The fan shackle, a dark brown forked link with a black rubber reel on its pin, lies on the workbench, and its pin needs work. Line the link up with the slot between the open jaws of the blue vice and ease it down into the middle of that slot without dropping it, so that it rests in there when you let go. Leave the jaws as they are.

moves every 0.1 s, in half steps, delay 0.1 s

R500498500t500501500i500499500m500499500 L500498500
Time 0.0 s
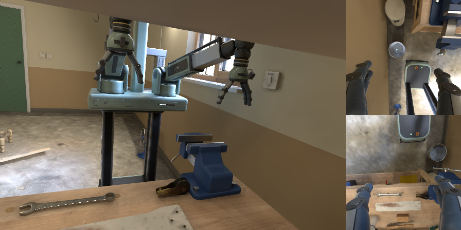C513 R453512426500600500593500535126t500425646i512574647m488574647e445461447 L568527462500600500407500464126t500575645i512426647m488426647e554473482

R504498496499508499500t500512500i500488500m500488500
R510496491500518497500
R521492484500534494500t500510499i500490499m500490499
R531490475499548493500t500507499i500490499m500490499
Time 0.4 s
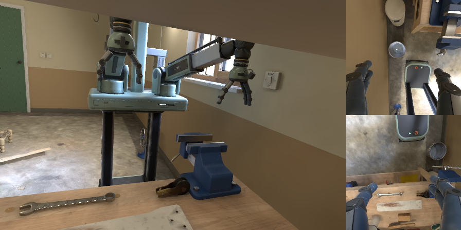C513 R454512425501600500595499531109t500436646i512562647m488562647e446461447 L568527462500600500407500464126t500575645i512426647m488426647e554473482

R541488468499562490500t500506500i500489500m500489500
R547490463499572487500t500506500i500488500m500488500
R552490459501576486500t500506500i500488500m500488500
R553492458502578485500t500507500i500488500m500488500
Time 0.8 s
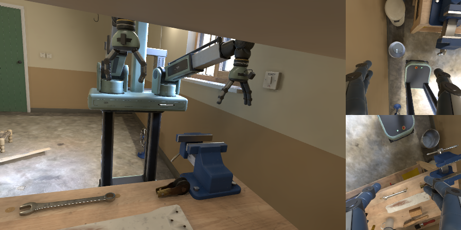C513 R461510420506600498600494498089t500444646i512549647m488549647e449460443 L568527462500600500407500465126t500575645i512426647m488426647e554473482

R556494455502580485500t500508500i500488500m500488500
R556498455504580483500t500509500i500488500m500488500
R556502455507580483500t500509500i500488500m500488500
R556504455508580482500t500509500i500488500m500488500
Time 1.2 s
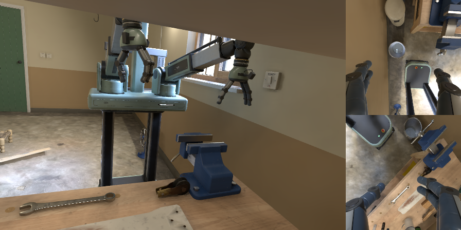C513 R470509413513599496589487456065t500453646i512535647m488535647e453459437 L568527462500600500407500465126t500575645i512426647m488426647e554473482

R556508455508580482500t500509500i500495500m500495500
R556512455509580484500t500512500i500495500m500495500
R556516455511578482500t500512500
R556520455512578481500t500501500i500498500m500498500
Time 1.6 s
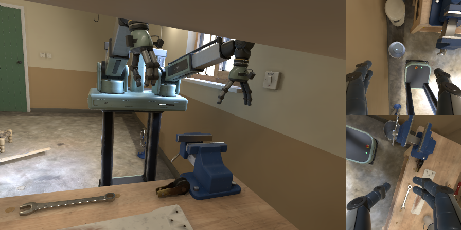C513 R479511405520598494560483422044t500466646i512527647m488527647e457460431 L568527462500600500407500464126t500575645i512426647m488426647e554473482

R556526455514578480500t500508498i500492498m500492498
R555530456515578481500t500505500i500499500m500499500
R553536458517578480500t500510498i500495499m500495499
R552544459520578480500t500499501i500503501m500503501
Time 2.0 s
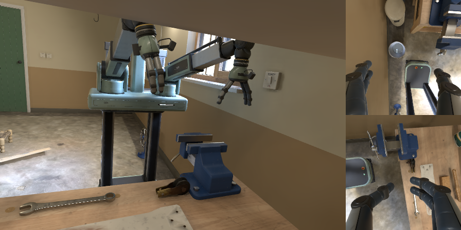C513 R489516397527596492515487402030t500475645i512522646m488522646e463465424 L568527462500600500407500464126t500575645i512426647m488426647e554473482

R550550460520576480500t500499501
R549560462521576478500t500498501
R547568463521576478500
R546578464522576477500
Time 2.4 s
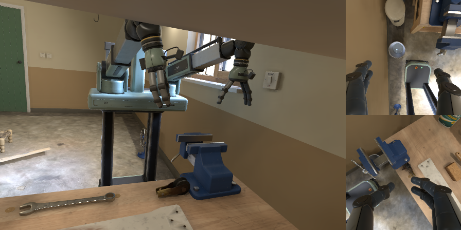C513 R497525391534594490472500404034t500474646i512524647m488524647e467474419 L568527462500600500407500464126t500575645i512426647m488426647e554473482

R540588467525574477500
R537596469525572477500
R531602475524566479500
R525600480522558480500
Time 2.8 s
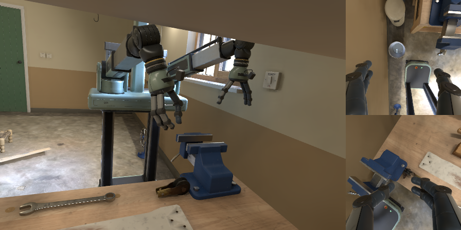C513 R503538386540591488442515420034t500474646i512524647m488524647e469484417 L568527462500600500407500464126t500575645i512426647m488426647e554473482

R518592487519550483500
R512582492518540487500
R507570493513532491500
R504560496510524493500
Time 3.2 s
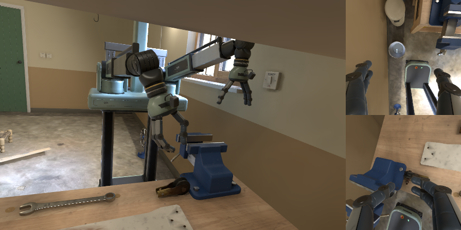C513 R507553384544589487425529441034t500474646i512524647m488524647e469499415 L568527462500600500407500464126t500575645i512426647m488426647e554473482

R503546497507518493500
R501534499506514495500
R500520500
R500510500
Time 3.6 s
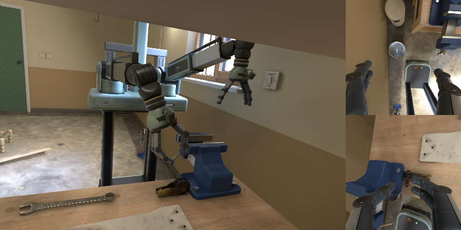C513 R507561383546588486420534451034t500474646i512524647m488524647e469508415 L568527462500600500407500464126t500575645i512426647m488426647e554473482

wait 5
R499496501
hold
hold
hold
hold
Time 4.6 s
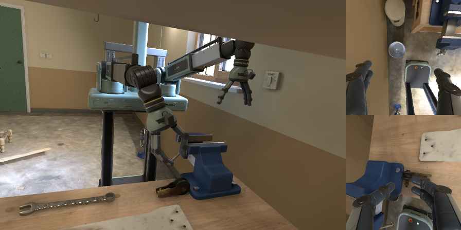C513 R507561383546588486420534451034t500474646i512524647m488524647e469508415 L568527462500600500407500464126t500575645i512426647m488426647e554473482

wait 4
R506506500500502500500
R511516501
R517528501503502500500
R518536500
R516542499
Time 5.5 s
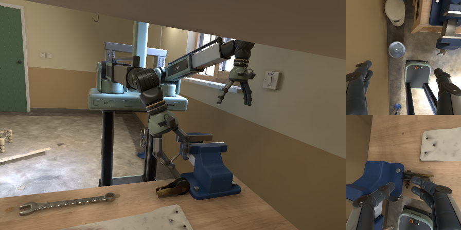C513 R509565383546588486419535452034t500474646i512524647m488524647e471511415 L568527462500600500407500464126t500575645i512426647m488426647e554473482

R511546501
R507546502499500501500
R504542502497498505500
R503540503494494511500
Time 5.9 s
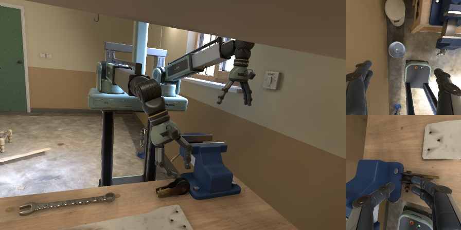C513 R511571383545588486419534453034t500474646i512524647m488524647e472516414 L568527462500600500407500464126t500575645i512426647m488426647e554473482

R500534503489490515500
R500530503486488518500
R500524503488488519500
R500520503489490518500
